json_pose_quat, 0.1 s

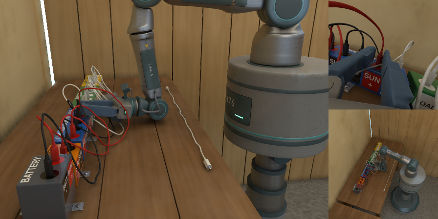R 638 -123 869, 99 7 16, 8 -100 -2, 20. Base. Camera 670 762 1160, -31 -89 -34, -95 33 0
{"arm": {"position": [0.638, -0.123, 0.869], "rotation": [0.035, -0.650, -0.018, -0.759], "gripper": 0.020}, "base": [0.000, 0.000, 0.000]}

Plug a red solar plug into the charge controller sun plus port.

{"arm": {"position": [0.625, -0.123, 0.871], "rotation": [0.033, -0.662, -0.021, -0.749], "gripper": 0.026}}
